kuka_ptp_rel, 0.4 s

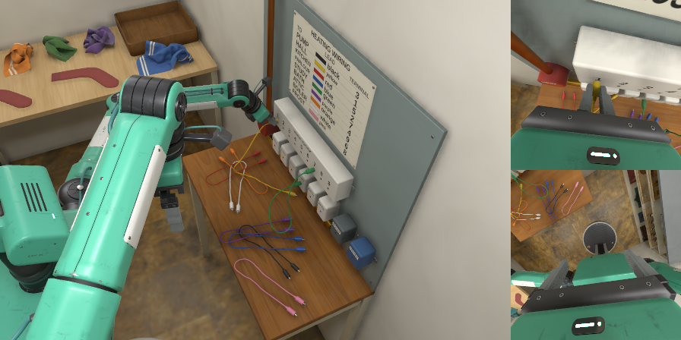R joints 160 13 -103 80 -24 107 -111, 348 5 1533, 0 0 -100, 0 -100 0, 110. L joints 74 80 -69 86 71 -60 25, 654 660 1098, 59 17 -79, 27 -96 0, 14. Torso joints 690. Base. Camera 417 -467 2110, 10 66 -74, 99 -16 -1

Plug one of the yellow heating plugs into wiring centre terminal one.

R: PTP_REL {A1 -0.06, A2 0.01, A3 -0.03, A4 -0.03, A5 -0.04, A6 0.00, A7 -0.05}
L: PTP_REL {A1 -0.16, A2 0.03, A3 0.05, A4 -0.15, A5 0.30, A6 0.44, A7 -0.44}
L: GRIP(30.5)
SET_base({forward -0.3, left -0.1, turn_left 0.04})
